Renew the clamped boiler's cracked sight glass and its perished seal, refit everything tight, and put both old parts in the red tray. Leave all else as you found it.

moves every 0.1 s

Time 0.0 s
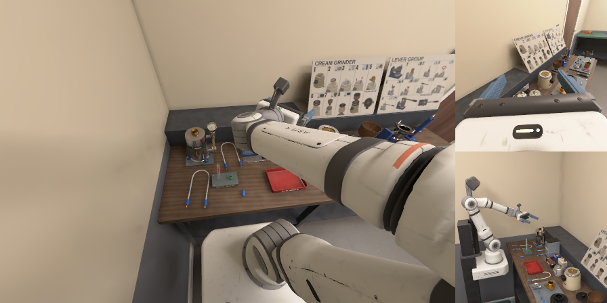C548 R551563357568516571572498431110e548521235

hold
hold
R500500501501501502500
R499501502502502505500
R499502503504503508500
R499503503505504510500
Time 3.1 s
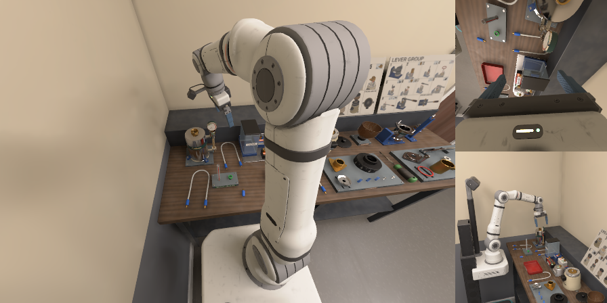C548 R495597386522597509463499593110e520518295

R473507509501528512500
R475506509500526511500
R477505508499523510500
R480504507499520509500
R484503505499517507500
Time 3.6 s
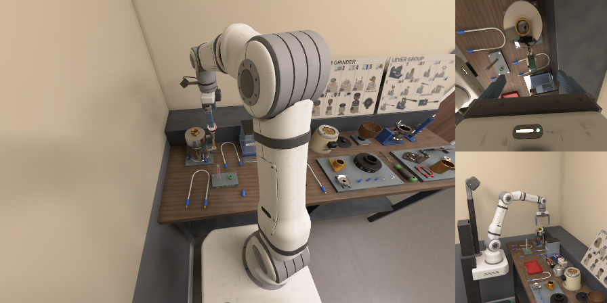C548 R483600390506600502508497600110e516521304

R487503505499514506500
R489502504499511505500
R492501503499508503500
R495500501499504502500
hold
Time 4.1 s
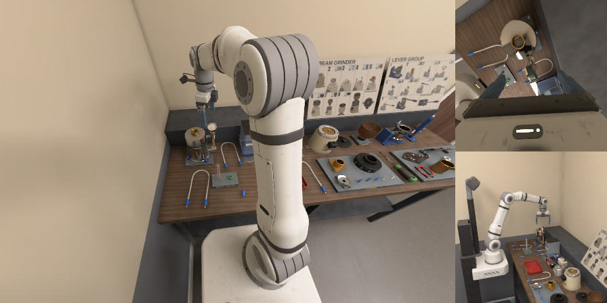C548 R478601392500600500523500597110e515523307

R500500500500500500500
hold
hold
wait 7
R505505499500501500478
R510512498500502500460
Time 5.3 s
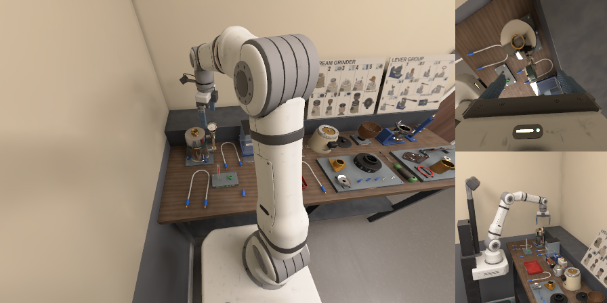C548 R479602392500600500524500597110e515523307

R510520498500502500460
R505525499500502500460
R502528500500502500460
R501527500500501500465
R500523500
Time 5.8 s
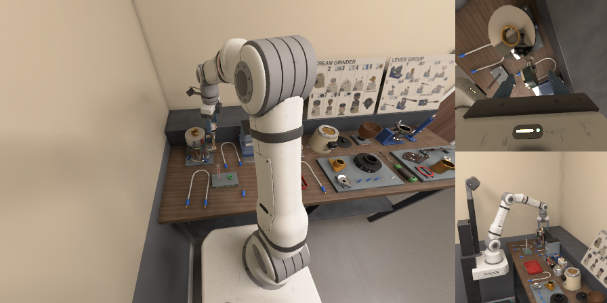C548 R482615391500600500527500596067e515524309

R499518500
R500513500
R500507500
hold
R500500500
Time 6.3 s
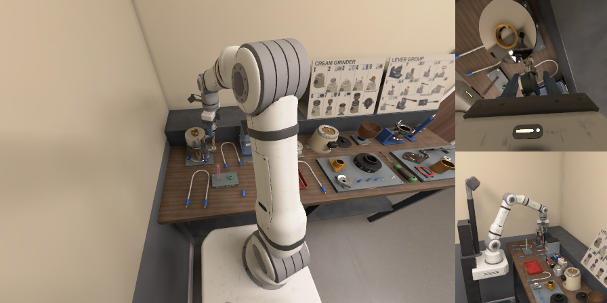C548 R482622391500600500527500596050e514525311

R500500500500500500460
R500500500500500500460
R500500500500500500460
hold
R500499500500500500460
hold
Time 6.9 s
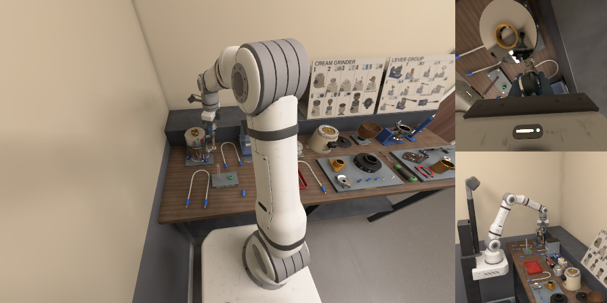C548 R482622391500600500527500596031e514525312

hold
hold
R501499501501478500500
R501499501501456500500
R501499501501447500500
R501499500501446500500
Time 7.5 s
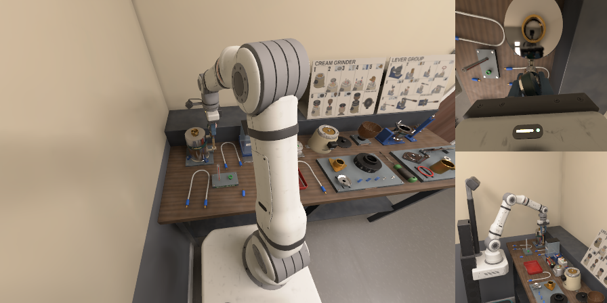C548 R482622391500600499466501594031e515525311

R501499500501447500500
R501499500502447500500
R501499500502446500500
R501499500502446500500
R501499499501447500500
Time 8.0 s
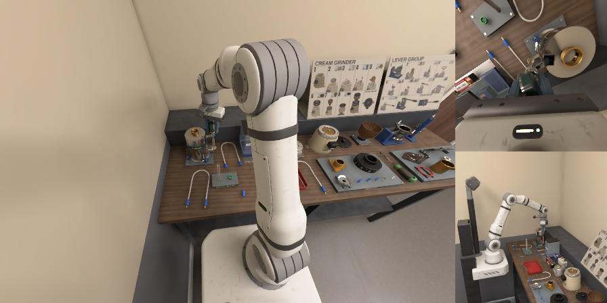C548 R482622391500600500402500522031e515525311

R501499499501447500500
R502499499501447500500
R502499499501446500500
R502499499501446499500
R503499499501447499500
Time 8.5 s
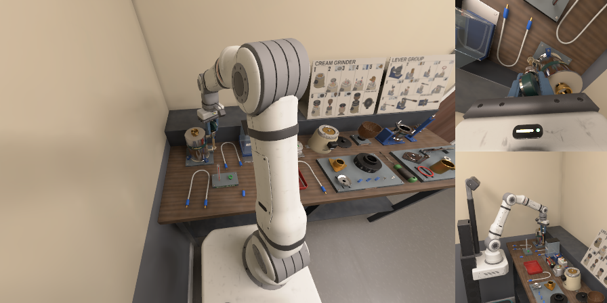C548 R481622391499600500429499430031e515525311

R503499499501447499500
R503499500501447499500
R503499500501447498500
R503499500502447498500
R503499500502446499500
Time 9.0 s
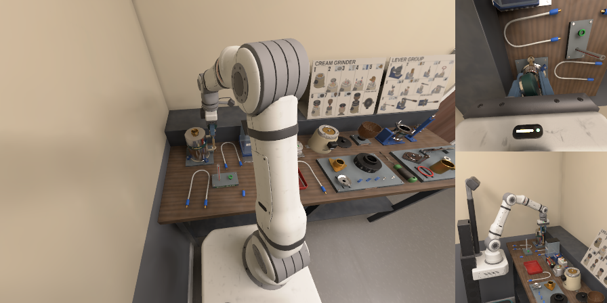C548 R481622391499600499520499402031e515525311

R503499501502446499500
R503499501501447499500
R502499501501447499500
R502499501502447499500
R502499501502446500500
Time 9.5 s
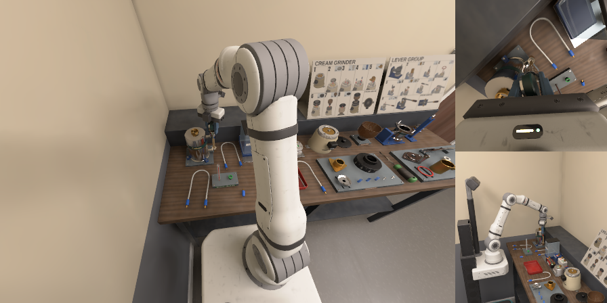C548 R482622391500600499593500464030e514525312

R502499501502446500500
R502499501501450500500
R502499501501469500500
R502499501501489500500
hold
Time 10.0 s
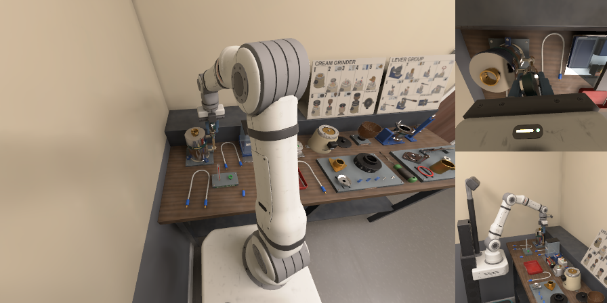C548 R482622391500600500598500521030e515525311

hold
R502499501500500500527
hold
hold
hold
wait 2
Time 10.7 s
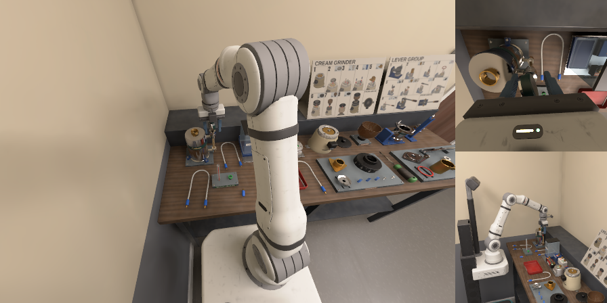C548 R482621391500600500598500521057e515525311

hold
hold
R500500500500512500500
R500500500500533500500
R500500500500548500500
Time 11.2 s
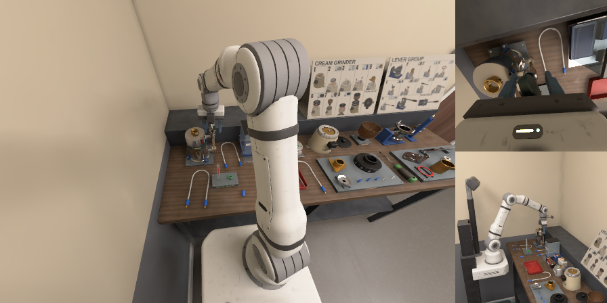C548 R482621391500600500599500489057e514525311

R500499499500552500500
R500499499500552501500
R500500500499552501500
R500500500499553500500
R499500500499553500500
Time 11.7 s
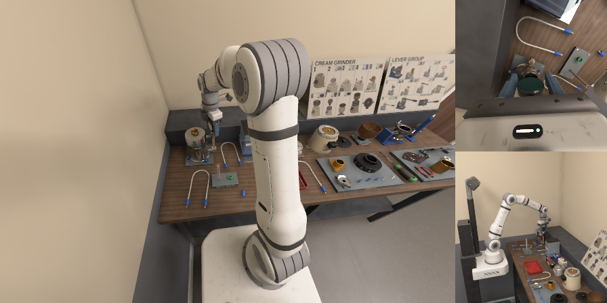C548 R482621391500600500546500411057e515525311

R499499500500552500500
R500500500500552500500
R500500500499553501500
R500500499499553501500
R500499500499553500500
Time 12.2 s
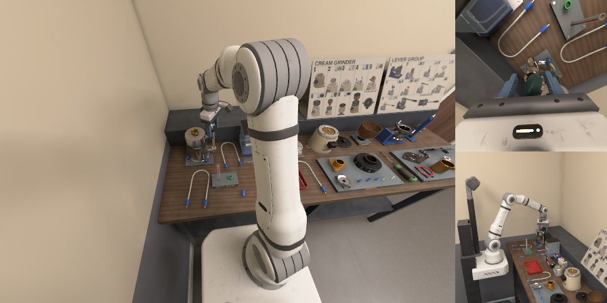C548 R482621391500600500451500413057e514525311

R500500500500552500500
R500500500500552500500
R500499499499553501500
R500499500499553501500
R500500500499552500500
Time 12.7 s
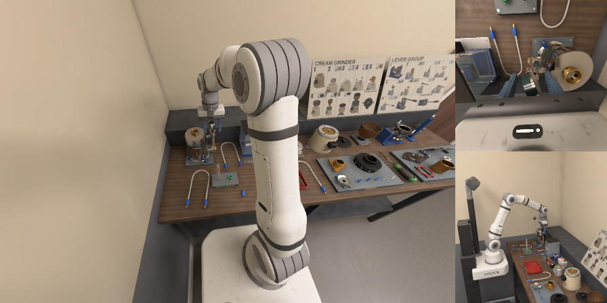C548 R482621391500600500400500493057e515524311

R500500500499552500500
R500500500500553500500
R500500500500553500500
R500500499500552501500
R500500500499552501500
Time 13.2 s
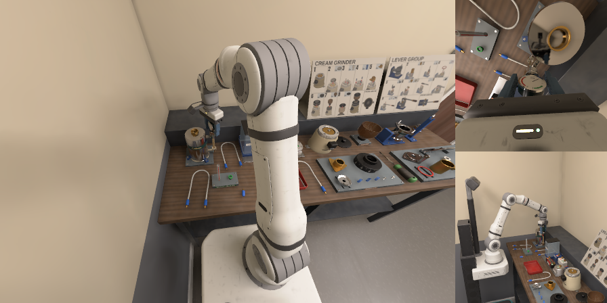C548 R482621391500600500439500579057e515524311

R500499500499553500500
R500500500500553500500
R500500499500552500500
R500499499500552501500
R499499500500553501500
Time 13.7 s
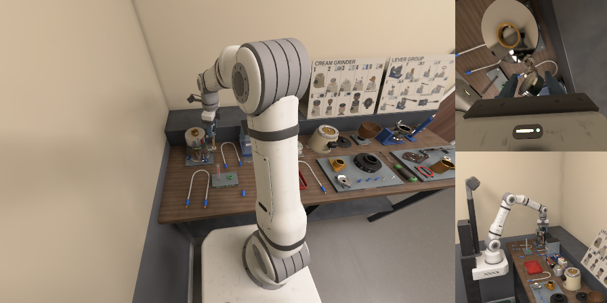C548 R482621391500600500533500594057e514524311

R500500500499553500500
R500500500499552500500
R500500500500540500500
R500499500500520500500
hold
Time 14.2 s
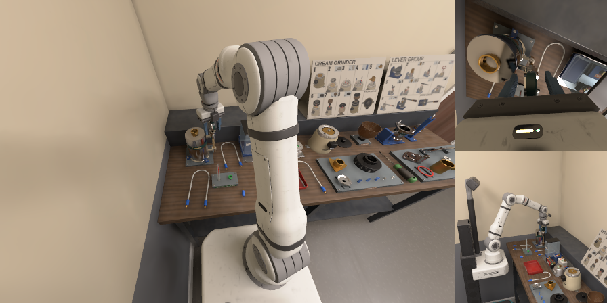C548 R482621391500600500585500553057e514525311

hold
R500500500500500500460
R500500499500500500460
R500500500500499500460
R500500500500499500460
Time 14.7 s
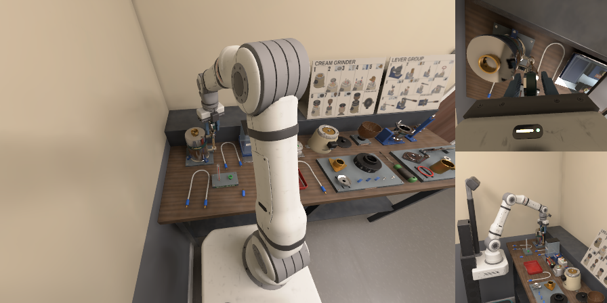C548 R481621391500600500584500554038e514525311

R500500500500500500460
R500500500500500500467
hold
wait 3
R500500500500478500500
R500500500501456500500
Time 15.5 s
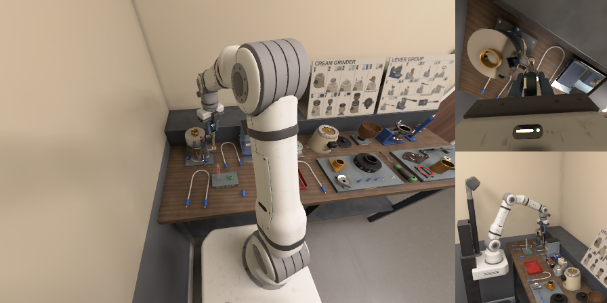C548 R481621391500600500570500571031e514525311

R500500500501448500500
R501500500501448500500
R501500500501448499500
R501500500501448499500
R501500500501447499500
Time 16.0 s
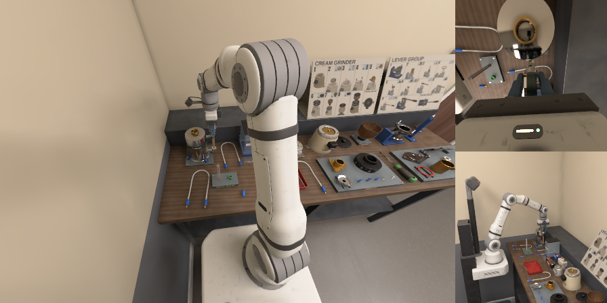C548 R482621391500600499480501598031e514525311

R501500500502447500500
R500500500502447500500
R500500500502447500500
R500500500501447500500
R500500500501448500500
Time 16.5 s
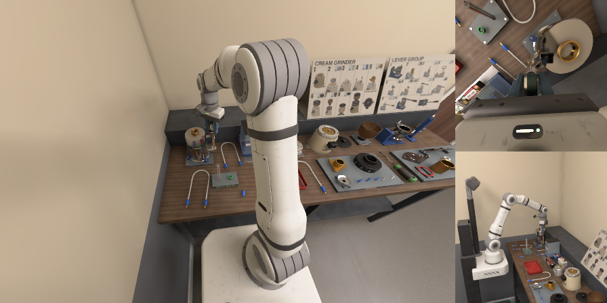C548 R481621391500600499407500537031e514525311

R500500500501448500500
R500500500501447500500
R500500500501447500500
R501500500501447500500
R501500500501447500500
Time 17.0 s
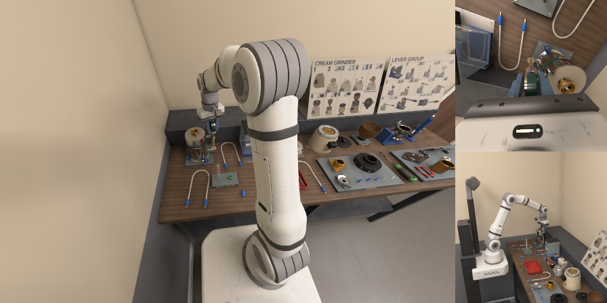C548 R482621391500600500418500443031e515525311

R501499500501448499500
R501500500501448499500
R501500500501447499500
R501500500501447499500
R501500500502447499500
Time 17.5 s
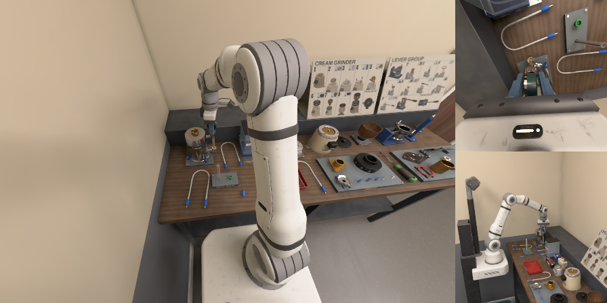C548 R481621391499600499503499400031e515525311

R501499500502447499500
R501499500502447500500
R501499500502448500500
R501499500502448500500
R500499500502447500500
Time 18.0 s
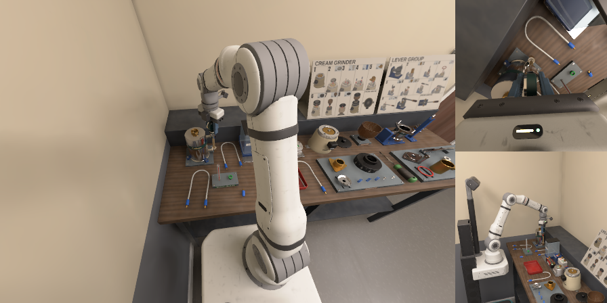C548 R482621391500600499585500447031e515525311

R500499500501447500500
R500499500501447500500
R500499500501451500500
R500499500501469500500
hold
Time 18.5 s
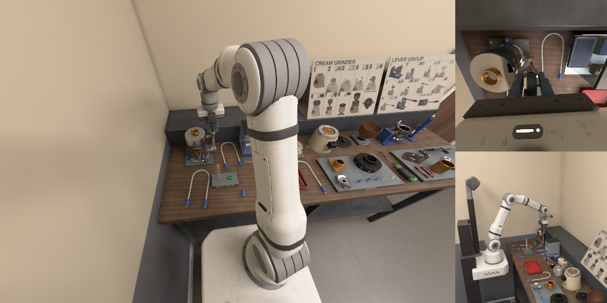C548 R481621391500600500598500521031e514525311

hold
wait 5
R501499500500500500526
hold
hold
hold
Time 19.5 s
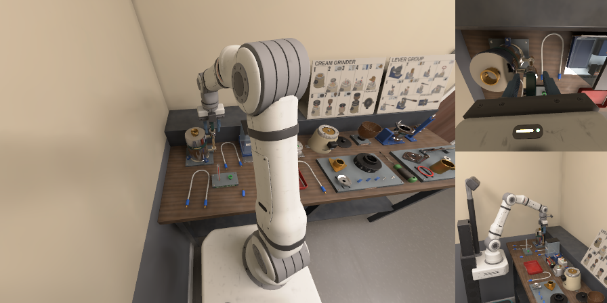C548 R482621391500600500598500521052e514525311

hold
hold
R500499499500512500500
R500499499500532501500
R500500500500547501500
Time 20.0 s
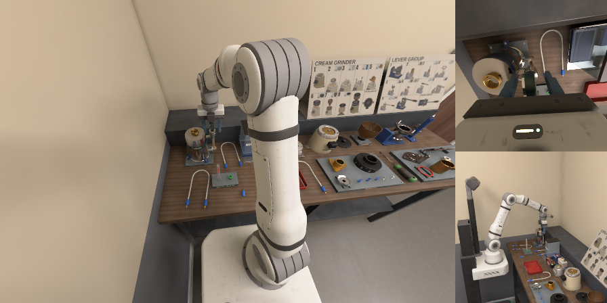C548 R482621391500600500600500499057e515524311

R500500500499552500500
R500500500499553500500
R500500500500552500500
R500500500500552500500
R500500500499553500500
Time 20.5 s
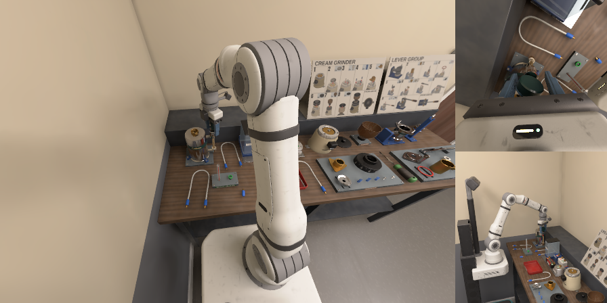C548 R482621391500600500555500416057e514524311

R500500500499553501500
R500499500500552501500
R500499500500552500500
R500500500499553500500
R500500500499553501500
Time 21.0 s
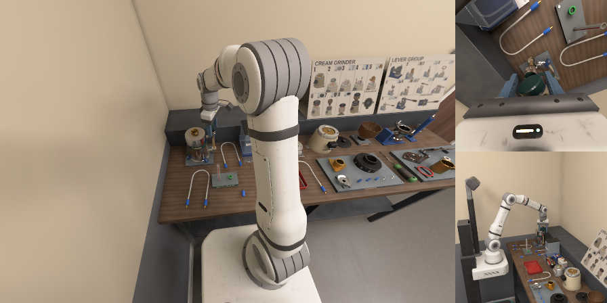C548 R482621391500600500460500408057e515524311

R500500500499552501500
R500500499499552500500
R500500500499553500500
R500500500500553500500
R500499499500552500500
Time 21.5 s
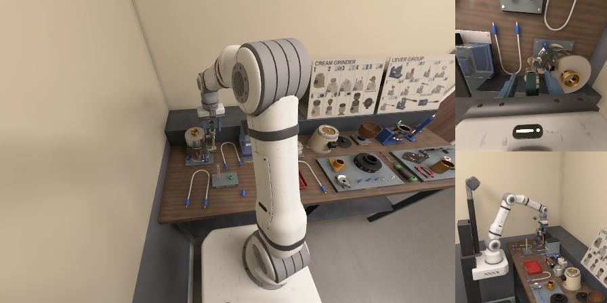C548 R482621391500600500401500483057e514524311

R500499499499552501500
R500500500499553501500
R500500500499553500500
R500500500500552500500
R500500500500552500500
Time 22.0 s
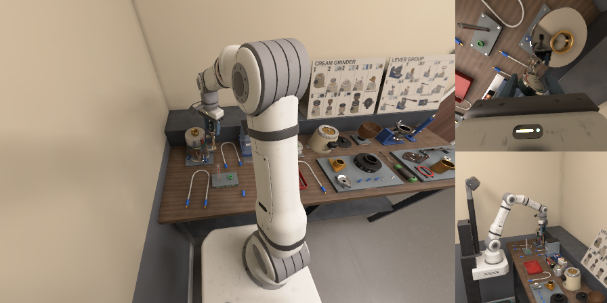C548 R482621391500600500432500573057e515524311

R500500500500552501500
R500500500499553501500
R500499500499553500500
R500499500500552500500
R500500500500552500500
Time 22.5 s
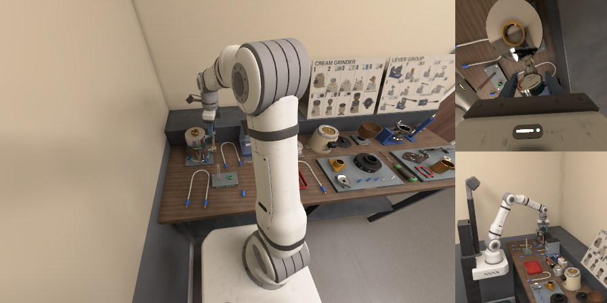C548 R482621391500600500523500597057e514524311

R500500499499553501500
R500500500499553501500
R500500500500540500500
R500499500500519500500
R500499500500505500500
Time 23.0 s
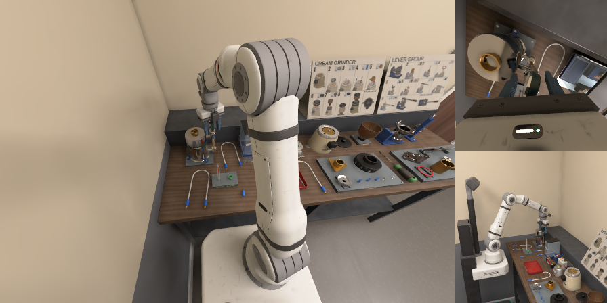C548 R481621391500600500584500554057e515524311

R501500500
R500500500500500500460
R500500500500500500460
R500500500500500500460
R500500500500499500460
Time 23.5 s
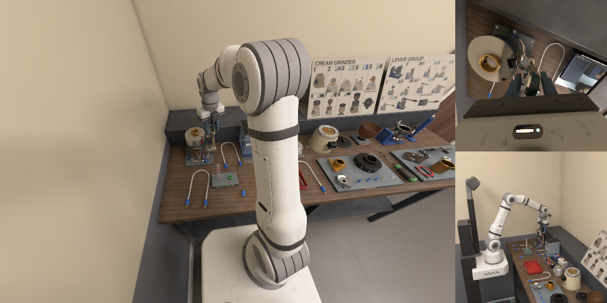C548 R482621391500600500584500554036e515524311

R500500499500499500464
hold
hold
hold
R500500500500479499500
R500500500501457499500
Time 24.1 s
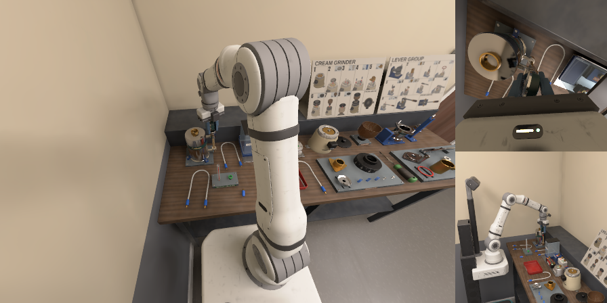C548 R481621391500600500577501564031e514524311

R500500500501448499500
R500500500501447500500
R500500500501447500500
R500500500501448500500
R500499500502448500500
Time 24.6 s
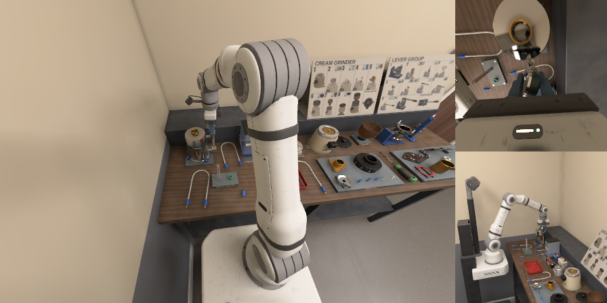C548 R481621391500600499490501599031e514525311

R500499500502447500500
R500499500502447500500
R500500499501448500500
R500500499501448500500
R500500499501447500500
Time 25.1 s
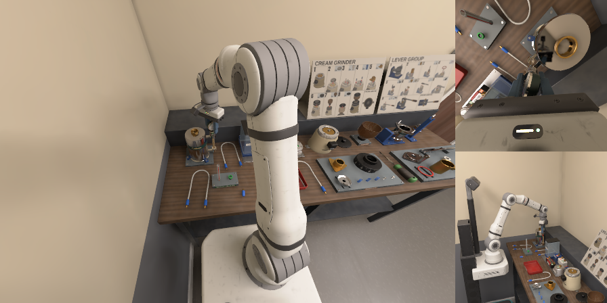C548 R481621391500600500411500546031e514525311

R500500499501447500500
R500500499500447500500
R500500499500448500500
R501500499500448500500
R501500499500447500500
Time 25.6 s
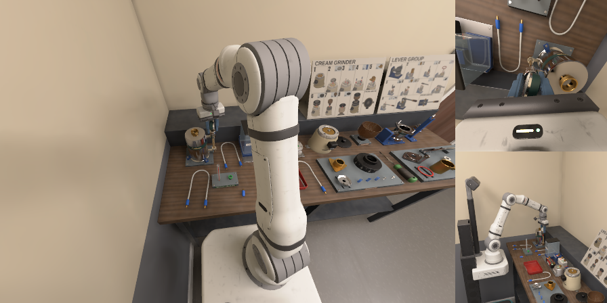C548 R481621391500600500413500451031e515524311

R501500499501447499500
R501500499501448499500
R501500499501448499500
R501500500501447499500
R501499500501447499500
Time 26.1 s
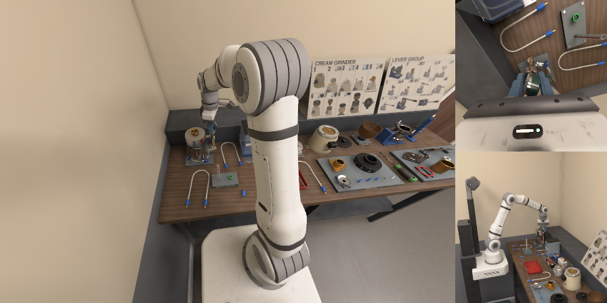C548 R481621391500600499493499400031e515525311

R501499500502448500500
R501499500502448500500
R501499500502447500500
R501500500501447500500
R501500500501448500500
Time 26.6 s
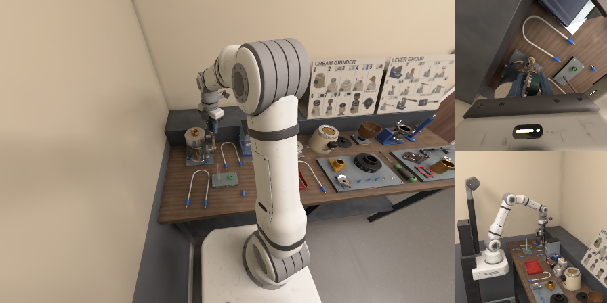C548 R482621391500600499579499439031e514525311

R501500500501448500500
R501500500501447500500
R501500500501451500500
R501500500501469500500
hold
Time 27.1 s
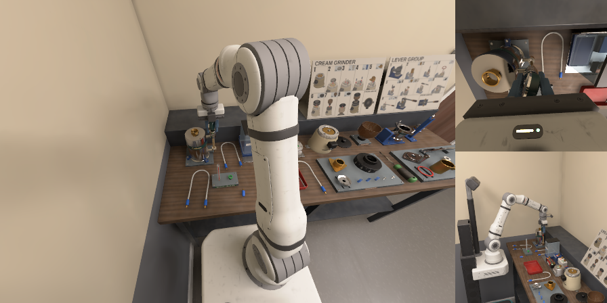C548 R482621391500600500598500519031e515524311

hold
R500500500500500500500
hold
R500500500500500500526
hold
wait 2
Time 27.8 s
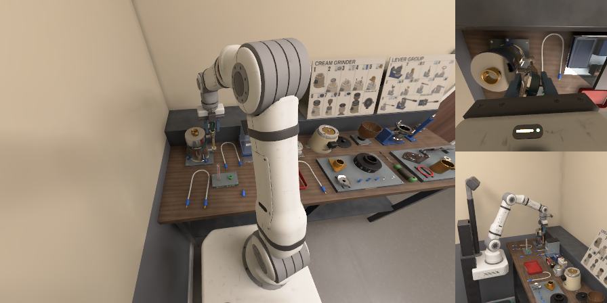C548 R481621391500600500598500521045e514524311

hold
hold
R500499500500504500500
R500499500500522500500
R501500500500542500500
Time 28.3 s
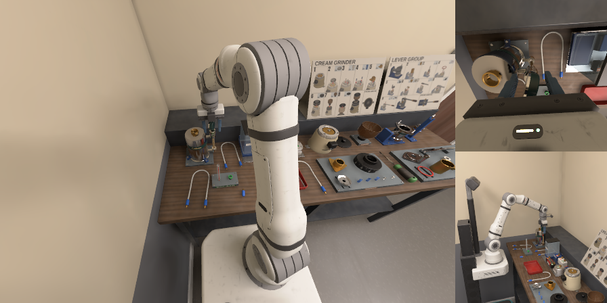C548 R481620391500600500600500507057e514524311

R500500499499551501500
R500500499499552501500
R500500500500552500500
R500500500500552500500
R500499500499553500500
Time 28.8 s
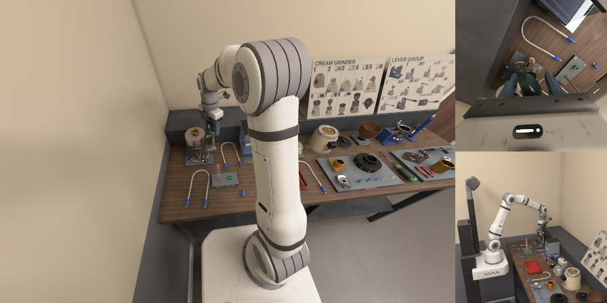C548 R481621391500600500562500422057e515524311

R501499500499553500500
R500500500499552500500
R500500500500552501500
R500500500500553501500
R500500500499553500500
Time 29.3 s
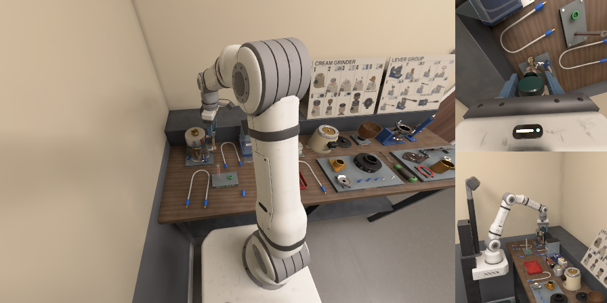C548 R482620391500600500469500405057e515524311

R500500500499552500500
R500500500499552500500
R500499499500553501500
R500500499500549501500
R500500500499531500500
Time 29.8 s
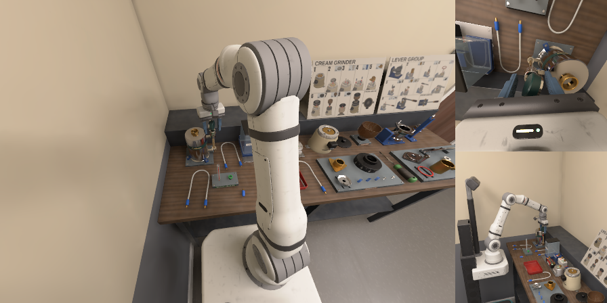C548 R482620391500600500404500472057e515524311

hold
hold
R500499499501500500460
R500499499501500500460
R500500500500500500460
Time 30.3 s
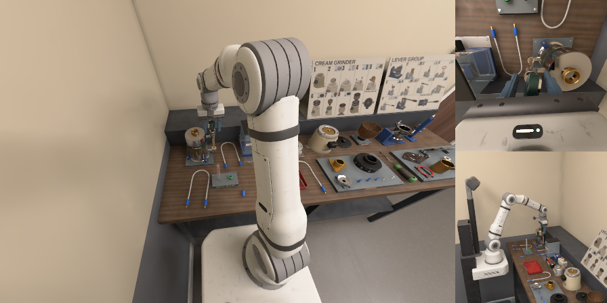C548 R482620391500600500402500482049e515524311

R500500500500500500460
R500500500500499500460
hold
hold
hold
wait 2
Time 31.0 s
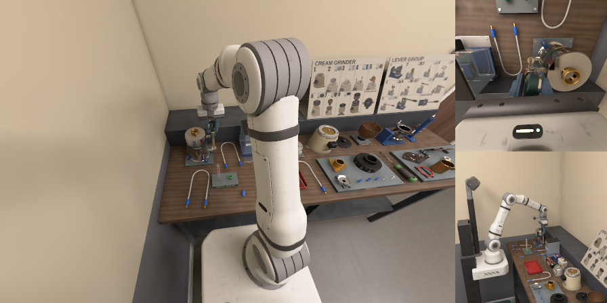C548 R481621391500600500402500481031e515524311

R501499500500477500500
R501499500500454500500
R501499500500446500500
R501498500501446499500
R501498500501445499500
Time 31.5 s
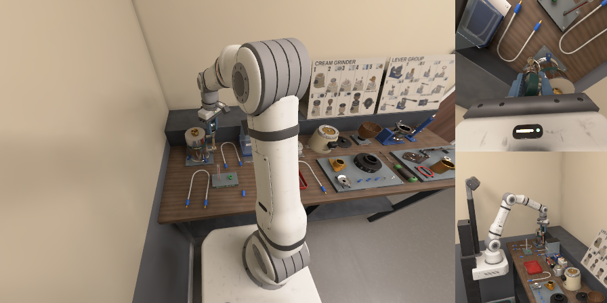C548 R482621391500600499449499414031e515524311

R501498500501445499500
R501497500501445500500
R501497500502445500500
R501497500502445500500
R500497499502449500500
